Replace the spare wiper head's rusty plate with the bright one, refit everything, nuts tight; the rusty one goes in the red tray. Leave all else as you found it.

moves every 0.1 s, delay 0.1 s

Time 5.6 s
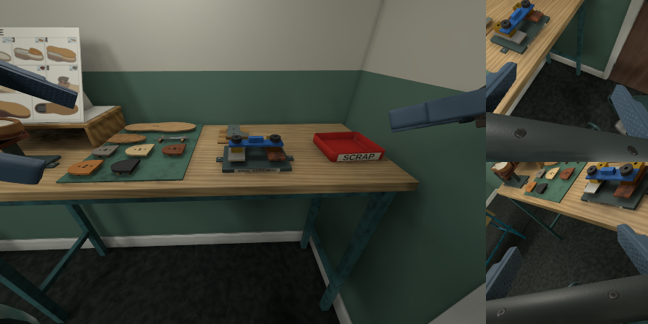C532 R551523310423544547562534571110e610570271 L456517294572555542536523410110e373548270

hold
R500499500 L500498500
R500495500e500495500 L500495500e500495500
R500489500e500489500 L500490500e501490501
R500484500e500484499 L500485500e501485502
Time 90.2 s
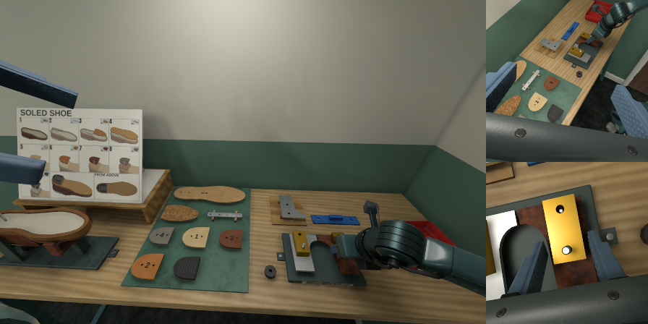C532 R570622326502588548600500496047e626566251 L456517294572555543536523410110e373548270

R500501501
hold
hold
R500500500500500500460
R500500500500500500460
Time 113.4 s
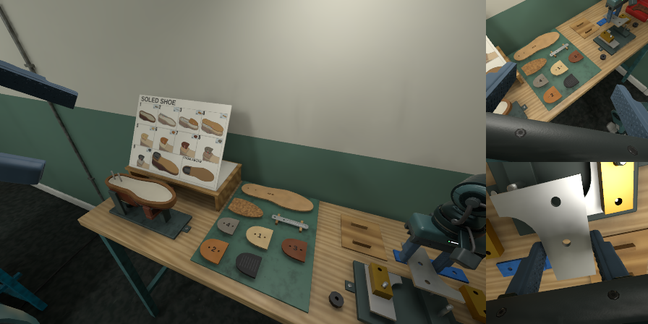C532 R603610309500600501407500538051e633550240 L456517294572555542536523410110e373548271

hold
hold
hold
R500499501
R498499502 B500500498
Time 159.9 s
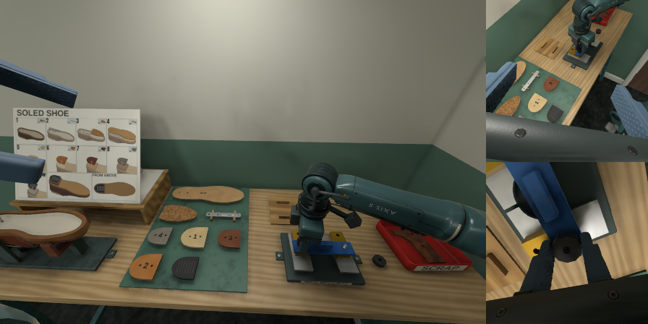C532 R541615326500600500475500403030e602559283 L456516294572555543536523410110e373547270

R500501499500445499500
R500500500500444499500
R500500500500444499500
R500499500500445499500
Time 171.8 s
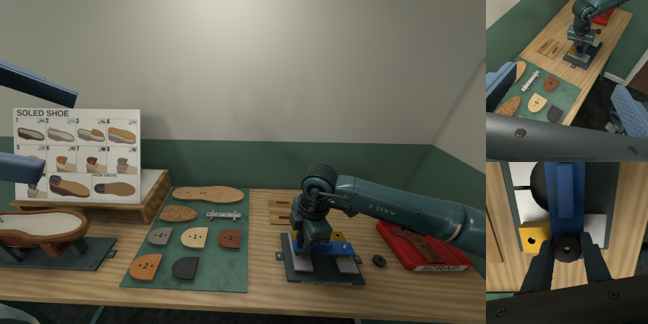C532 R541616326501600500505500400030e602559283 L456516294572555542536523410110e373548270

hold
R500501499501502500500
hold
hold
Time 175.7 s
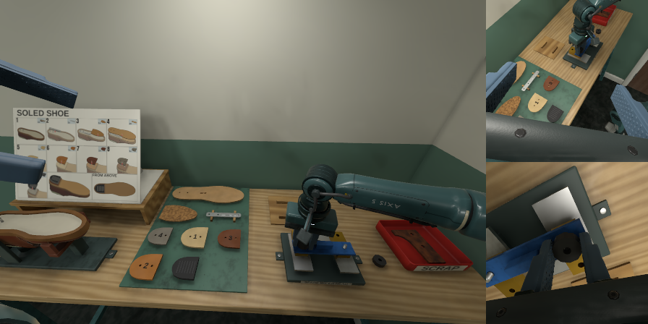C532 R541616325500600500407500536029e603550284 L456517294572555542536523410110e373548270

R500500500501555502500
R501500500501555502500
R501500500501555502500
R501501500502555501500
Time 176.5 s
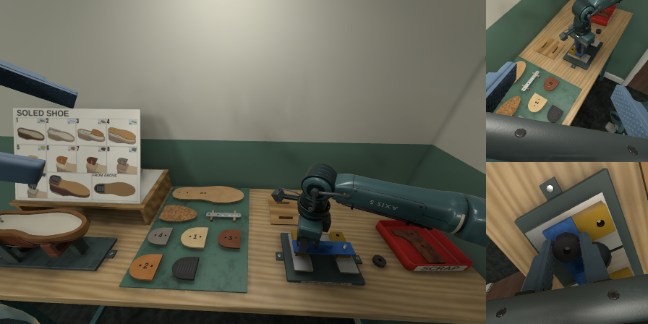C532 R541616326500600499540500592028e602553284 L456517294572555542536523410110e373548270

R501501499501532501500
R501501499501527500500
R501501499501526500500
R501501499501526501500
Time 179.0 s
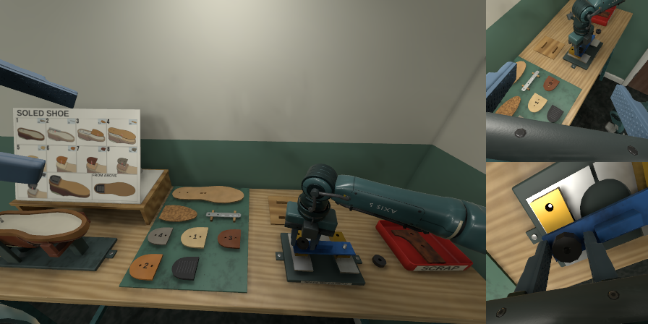C532 R541616326500600500596500473043e602556283 L456516294572555543536523410110e373548270

hold
hold
R500493500
R501486500500498500500
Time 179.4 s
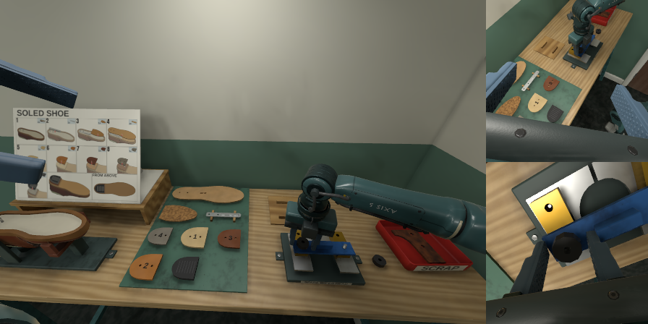C532 R541616326500600500596500472044e602556283 L456516294572555543536523410110e373548270

R509483499500489500500
R518484499500478500500
R527488499500464499500
R532494498500452499500
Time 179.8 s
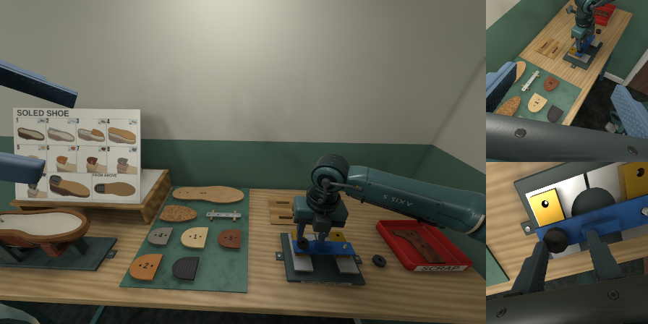C532 R546609326500600500600500495044e605553282 L456516294572555542536523410110e373548270

R535498498499446499500
R535501499499445499500
R534503499499444499500
R534504498499445499500
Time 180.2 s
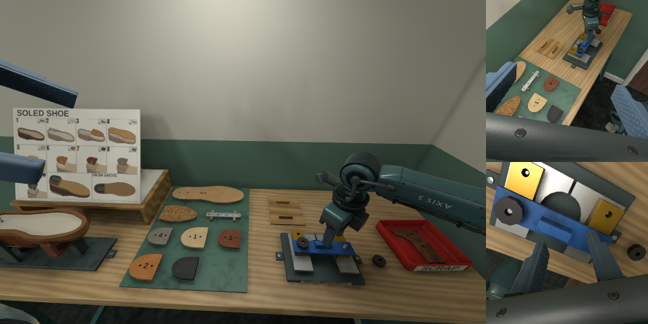C532 R560608325500600500574500567044e614550274 L456516294572555542536523410110e373548270

R535506498500445499500
R535508498500444499500
R534509499499445499500
R533510499499445499500e511498484
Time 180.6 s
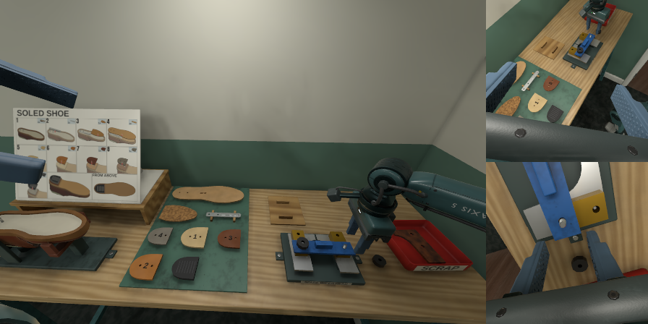C532 R575611324500600500502500600044e621550266 L456516294572555542536523410110e373548270

R532512499499444499500e510497485
R532514499500445499500
R530517498500445499500
R526519498499450499500
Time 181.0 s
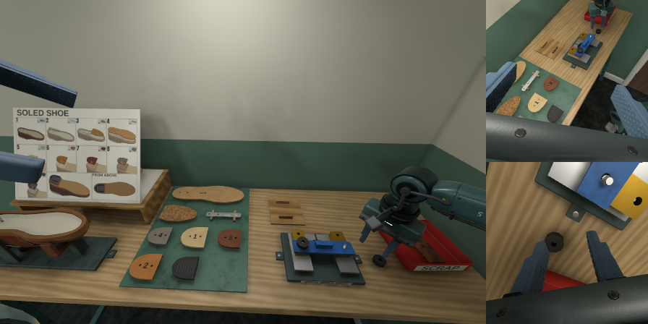C532 R589616324500600500429500570044e625549260 L456516294572555543536523410110e373547270

R518519499500465499500
R511518500500482499500
R505512500500493499500
R502506500500497500500
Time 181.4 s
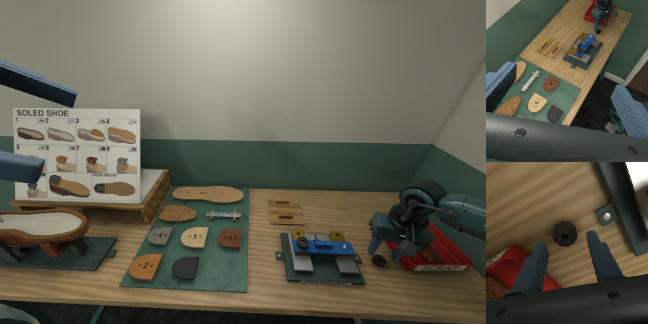C532 R596624323500600500406500533044e626552257 L456516294572555543536523410110e373547270

hold
hold
hold
R500507499
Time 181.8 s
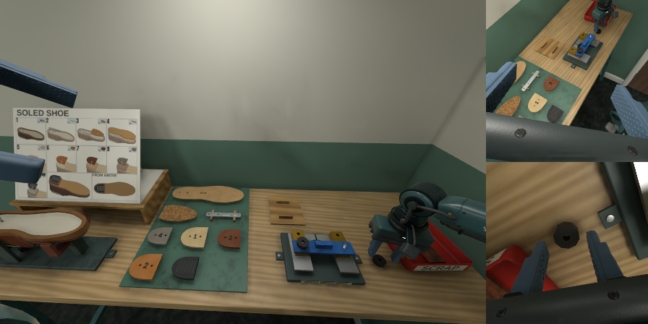C532 R596625323500600500405500532044e626553257 L456516294572555543536523410110e373547270

R500513498
R500514498
R500511499500501500500
R500507500
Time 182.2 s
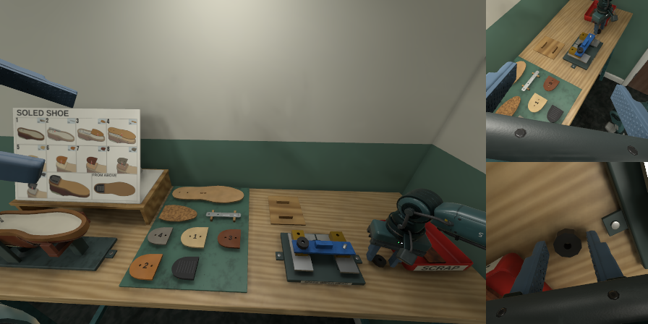C532 R596630322500600500405500532044e626554257 L456516294572555542536523410110e373547270

R500504500
hold
hold
R500499500500500500460
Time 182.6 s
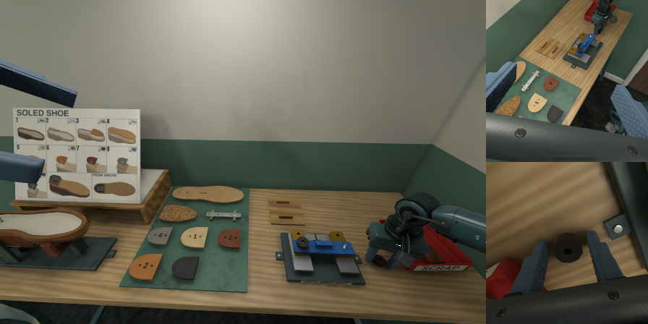C532 R596631322500600500406500533044e626555257 L456516294572555543536523410110e373547270

R500500500500500500460
R500500501500500500460
R500500500500500500467
R500500500
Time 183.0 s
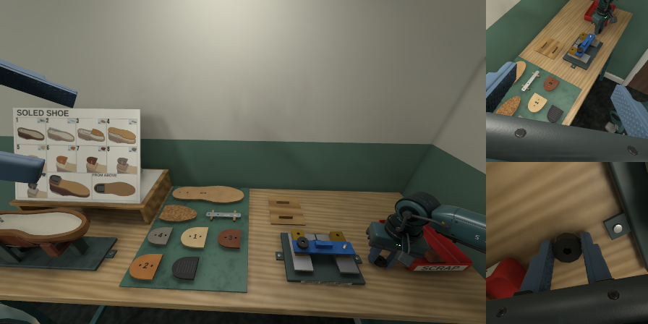C532 R596631323500600500406500533031e626555257 L456516294572555543536523410110e373547270

hold
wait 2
R500496500
R498490500500498500500
R492479501500489500500
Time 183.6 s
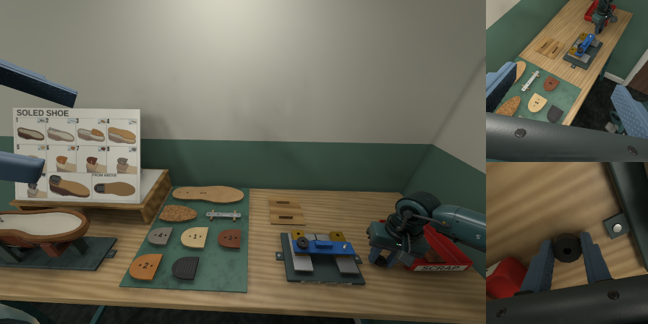C532 R596630322500600500405500533030e626555257 L456516294572555542536523410110e373547270

R483469501500478500500
R471465502499468500500
R462467502499462499500
R456472503500460499500e489488520
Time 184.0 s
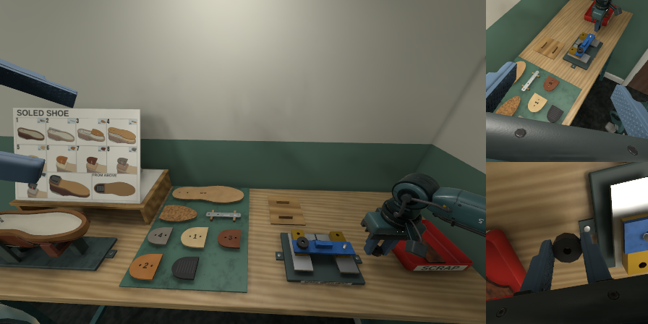C532 R587617323500600500400500496030e625551259 L456516294572555543536523410110e373547270

R456478503500462500500e487490521
R467489502499474500500e488494518
R479500501499486500500
R489503500500494500500
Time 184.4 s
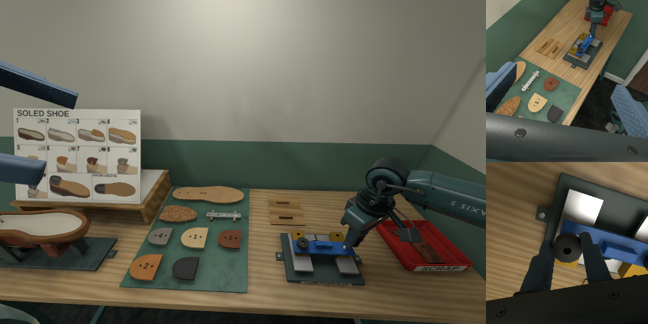C532 R571610324500600500412500452030e620547267 L456517294572555543536523410110e373548271

R495502500500497500500
hold
hold
R500500500
hold
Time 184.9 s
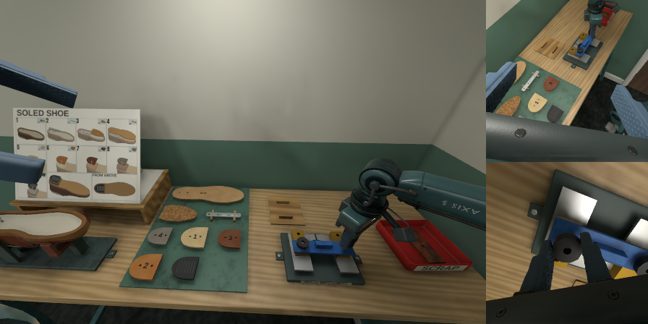C532 R569611324500600500415500448030e619547269 L456516294572555543536523410110e373547270

hold
R500502500
R500503501501500500500
R500505501
R500505500
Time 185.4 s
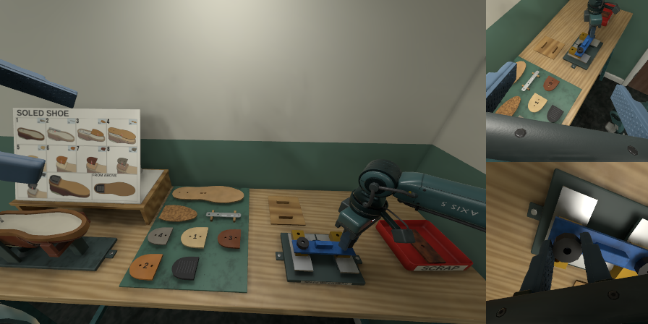C532 R569612324500600500414501448030e619548269 L456516294572555543536523410110e373547270

R500506500
R500505500
R500503500
hold
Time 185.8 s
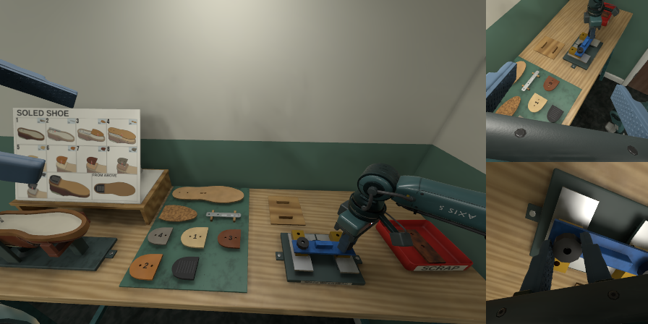C532 R569614324500600500414500448031e619549269 L456516294572555542536523410110e373547270

hold
R500500500500523501500
R500500500500546501500
R500500500500555501500
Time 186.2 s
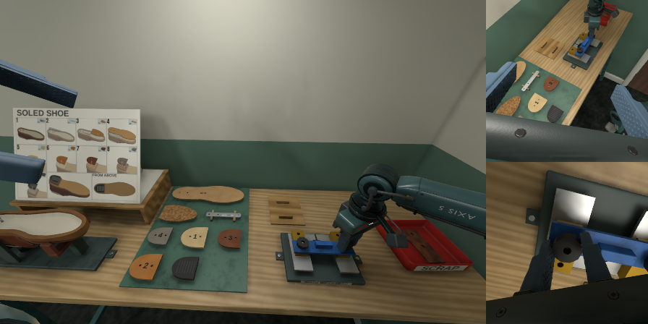C532 R569614324500600500405500469031e619549269 L456516294572555543536523410110e373547270

R501500500501556501500
R501500500501556502500
R501500500501556502500e501499499
R501500500501556502500
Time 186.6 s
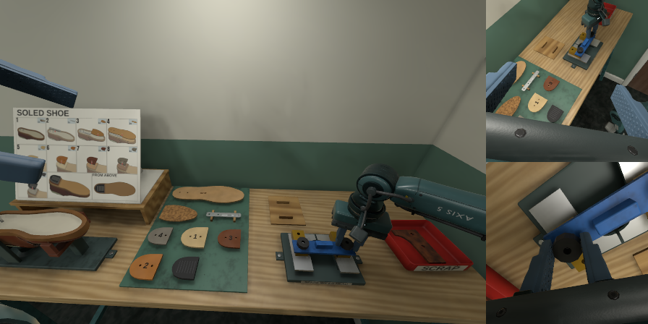C532 R569614324500600500412500548031e619551269 L456516294572555542536523410110e373547270

R502500500501556501500
R502500499501556501500
R502500499501556501500
R502500499501556501500
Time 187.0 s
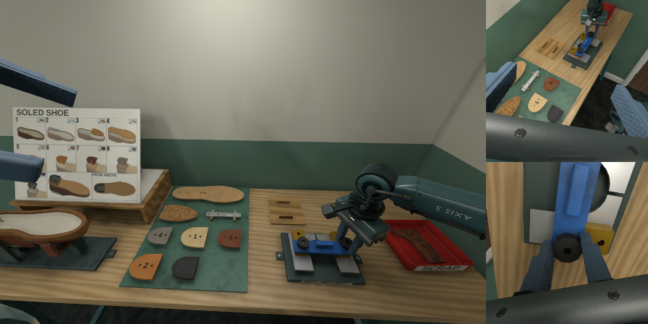C532 R569614324500600500476500597031e619551269 L456516294572555542536523410110e373547270

R502500499501556501500
R502500498501556501500
R502500498501556501500
R502500498501556500500
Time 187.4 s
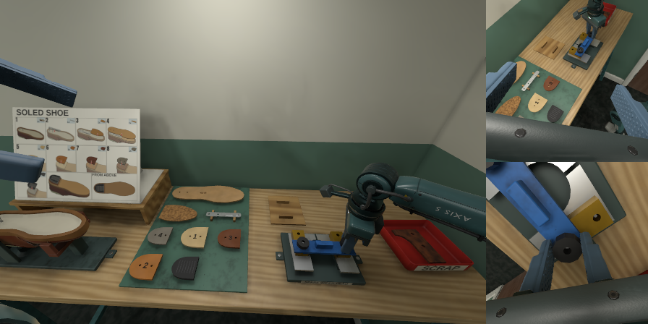C532 R569614325499600500554500584031e618553268 L456516294572555542536523410110e373547270

R502500497500556500500e501501498
R502500497500556500500
R502500497500556501500
R501500497500555501500
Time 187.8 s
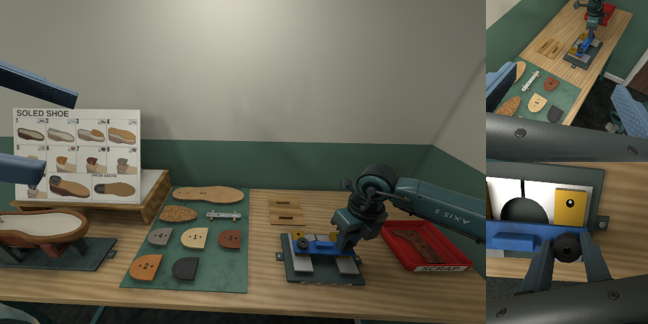C532 R569615325500600501598500517031e619554268 L456517294572555542536523410110e373548270

R501500497500556501500e501501499
R501500497500556501500
R500500497500556502500
R500500497500555502500
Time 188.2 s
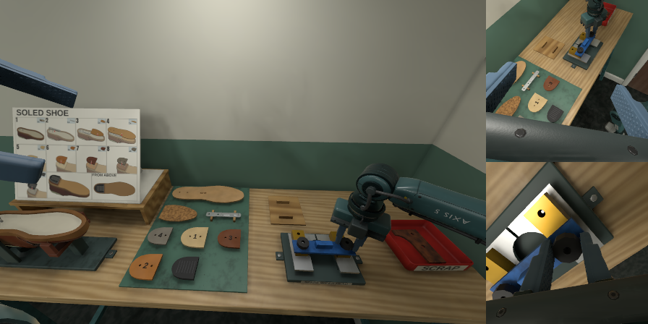C532 R569614325501600501579500439030e618555268 L456516294572555542536523410110e373547270

R500500497500556502500
R500500497500556502500
R500500497501555502500
R499500498501555501500e501502498
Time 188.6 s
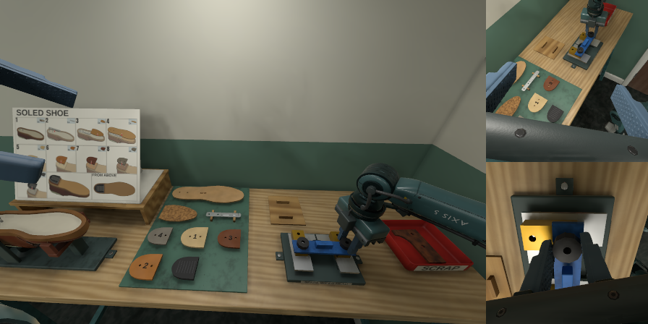C532 R569614324500600500509500400030e618557268 L456516294572555542536523410110e373547270

R499500498501552501500
R499500498501533501500
R500500498501512500500
hold
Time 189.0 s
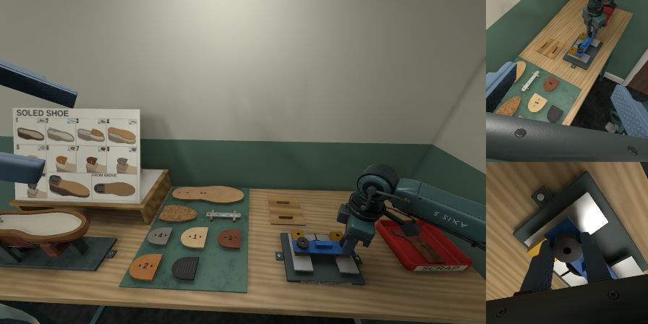C532 R569614324500600500452500412030e618558267 L456516294572555542536523410110e373547270

R500500499500500500500
hold
hold
R500500499500477499511
R500500499500454499500
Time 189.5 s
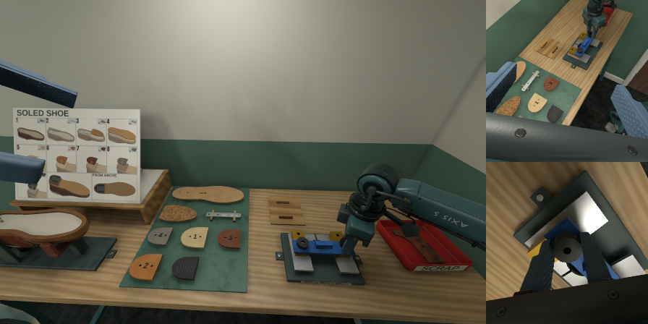C532 R569614324500600500454500411032e618558267 L456516294572555542536523410110e373547270

R500500500500444499500
R500500500500444499500
R500500500499445499500
R500499500499444499500
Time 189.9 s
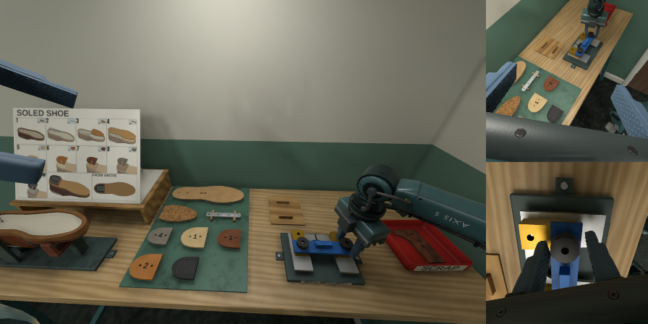C532 R569615324500600500533500406041e618557267 L456516294572555542536523410110e373547270

R500500500500444500500e501492501
R500500500500444500500
R500499500500444499500
R500500500500444499500
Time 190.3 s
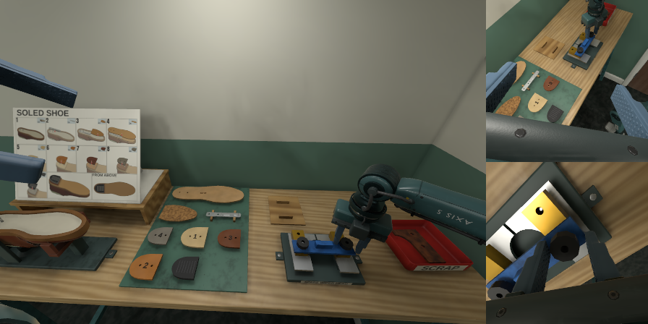C532 R569614324500600500591500459041e619555268 L456516294572555543536523410110e373547270

R500500501500444499500
R500500500499445499500
R500500500499445499500
R500500500500444499500
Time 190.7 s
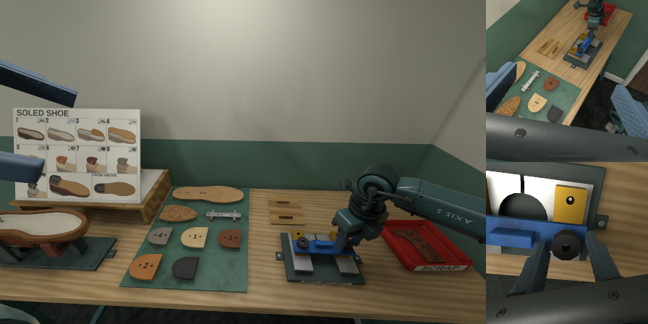C532 R569614324500600500592500540041e619554268 L456516294572555543536523410110e373547270

R500500500500445499500
R500500500499445499500
R500500500499445499500
R500500500500445499500
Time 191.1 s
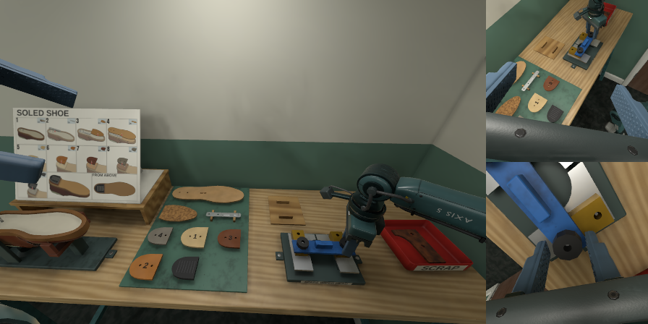C532 R569614324500600500534500594041e619553268 L456516294572555543536523410110e373547270

R500500500500444499500e500494501
R500499501499444499500
R500499501499444499500
R500500500499445499500
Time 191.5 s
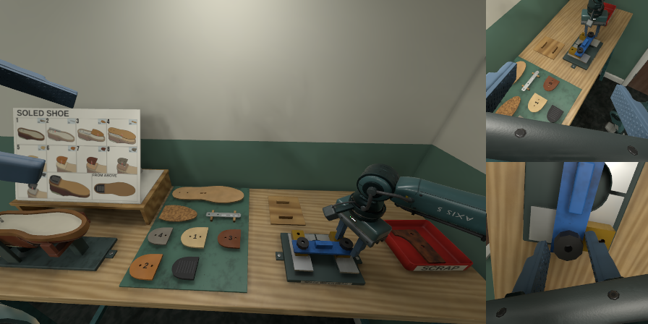C532 R569614324500600500453500588041e619551268 L456516294572555543536523410110e373547270

R500500500499445499500
R500500500499444500500
R500500500500444500500
R500500500500444499500
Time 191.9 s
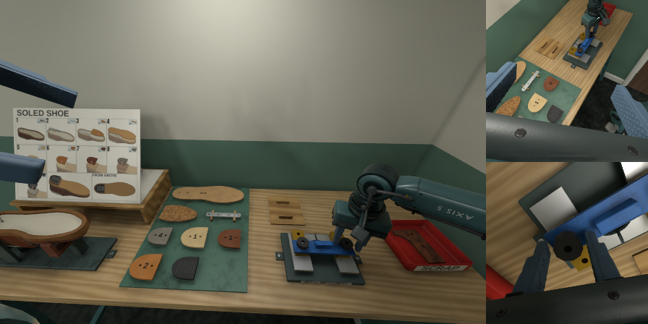C532 R569614324500600500404500527041e619550269 L456516294572555542536523410110e373547270

R500500500500444499500
R500500500499452499460
R500500500500490500460e500497500
R500500500500531500460
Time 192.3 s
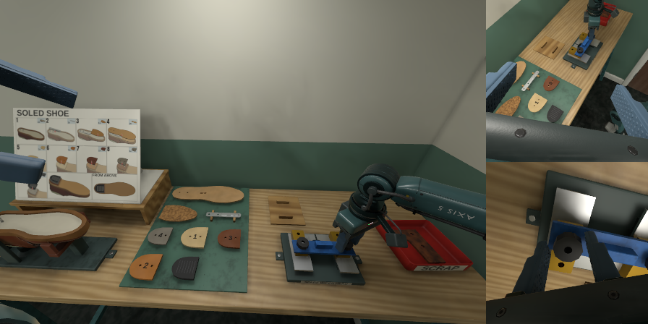C532 R569614324500600500409500458036e619550269 L456516294572555543536523410110e373547270

R501500500500552500500
R501500500501556501500
R501500500501556501500
R501500500500556501500e501500499
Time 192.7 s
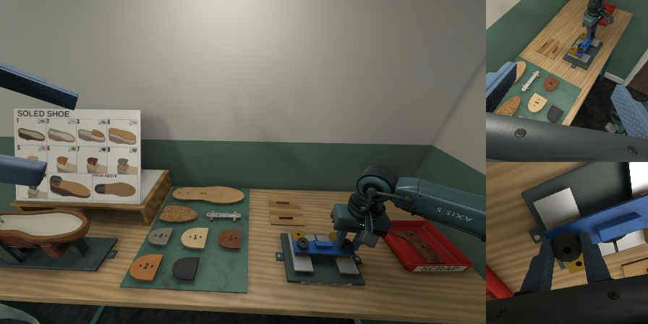C532 R569615324500600500404500529030e619551268 L456517294572555543536523410110e373548271

R502500500500557501500
R502500500501557501500
R502500500501556501500
R502500500501556501500
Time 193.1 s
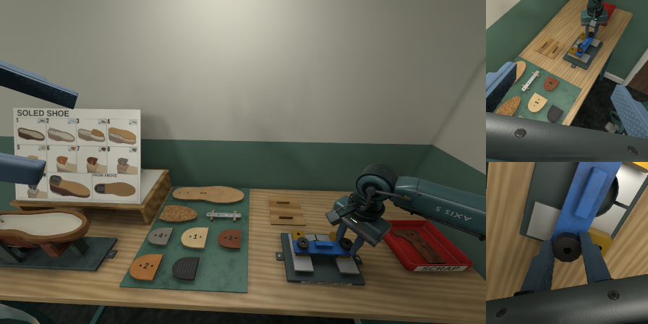C532 R569615324500600500456500590030e619551269 L456517294572555542536523409110e373548270

R502500500501557500500
R502500499501556500500
R502500499501556500500e502499498
R502501499501557500500
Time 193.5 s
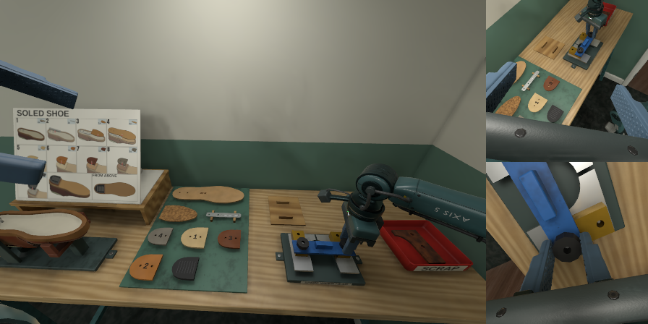C532 R569615324499600500535501594030e618553268 L456517294572555542536523410110e373548270

R502501499501557500500
R502501498501556500500
R502501498500556500500
R502501498500556500500
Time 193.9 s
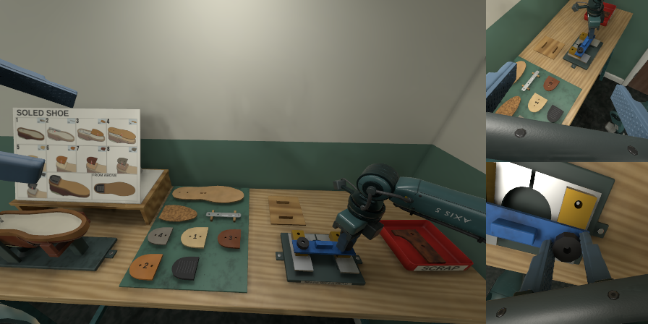C532 R569614325500600501593500537030e619553268 L456516294572555542536523410110e373547270

R502501498500556501500
R501501498500556501500
R501501498500556501500e500500500
R501501498500556501500
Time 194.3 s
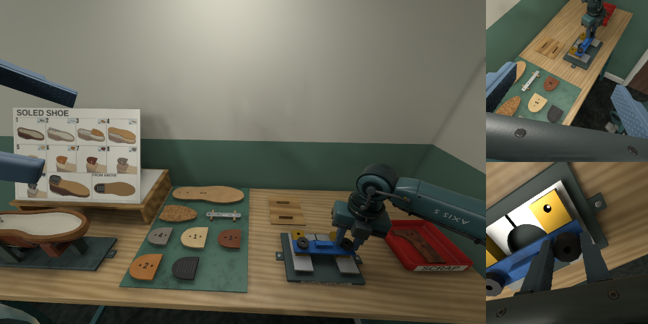C532 R569614325500600500591500458030e618555268 L456516294572555542536523410110e373547270

R501501498500557501500
R500501498501557501500
R500501498501556501500
R500501498501556502500
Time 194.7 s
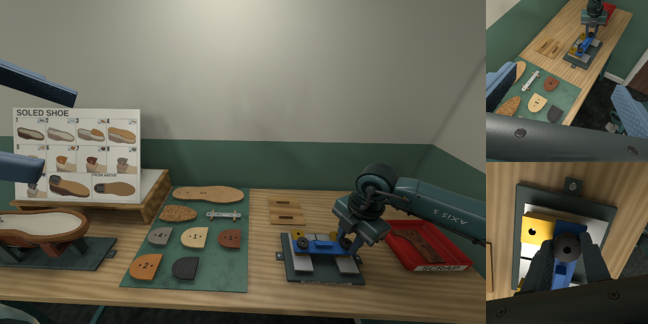C532 R569614325501600500530500405030e618556268 L456516294572555542536523410110e373547270

R500501499501556501500
R500501499501552501500
R500501499501534500500
hold
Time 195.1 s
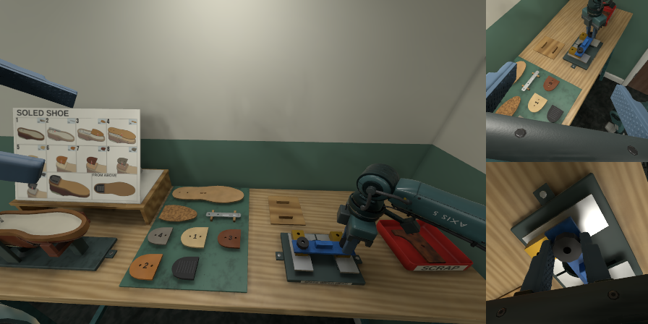C532 R569614325500600500456500410030e618558268 L456516294572555543536523410110e373547270

R500501499500502500500
hold
hold
R500501499500477499512
R500501499500454499500
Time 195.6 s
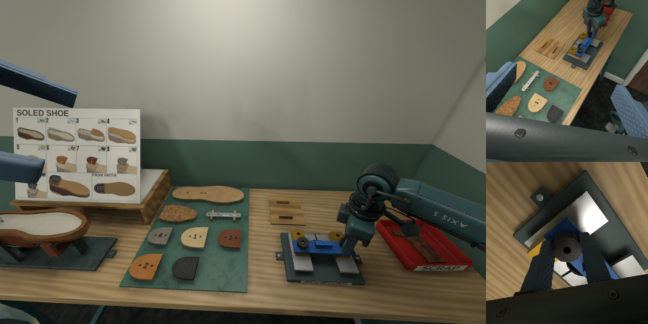C532 R569614324500600500451500413030e618559267 L456516294572555543536523410110e373547270

R500501499500444499500e501493501
R500501499500443499500
R500501499500443499500
R500499500500444499500
